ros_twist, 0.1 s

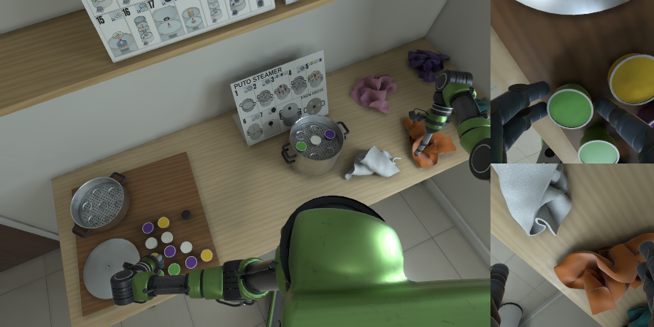R 694 -172 181, 7 0 -100, 100 0 7, 126, tips 0 -75 146, 12 74 147, -12 74 147. L 12 686 35, -9 1 -100, 99 -4 -9, 45, tips 0 32 145, 12 -31 147, -12 -30 147. Base. Camera 13 306 1131, 41 13 -90, 21 -98 -5

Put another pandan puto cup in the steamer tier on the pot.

right_twist: {linear: {x: 0.000, y: 0.000, z: 0.000}, angular: {x: 0.00, y: 0.00, z: 0.00}}
right_gripper: {position: 0.126}
right_thumb: {thumb_x: 0.000, thumb_y: 0.000, thumb_z: 0.000}
right_index: {index_x: 0.000, index_y: 0.000, index_z: 0.000}
right_middle: {middle_x: 0.000, middle_y: 0.000, middle_z: 0.000}
left_twist: {linear: {x: 0.000, y: 0.000, z: 0.000}, angular: {x: 0.00, y: 0.00, z: 0.00}}
left_gripper: {position: 0.037}
left_thumb: {thumb_x: 0.000, thumb_y: -0.021, thumb_z: 0.000}
left_index: {index_x: 0.000, index_y: 0.026, index_z: 0.000}
left_middle: {middle_x: 0.000, middle_y: 0.026, middle_z: 0.000}
cmd_vel: {linear: {x: 0.000, y: 0.000}, angular: {z: 0.00}}
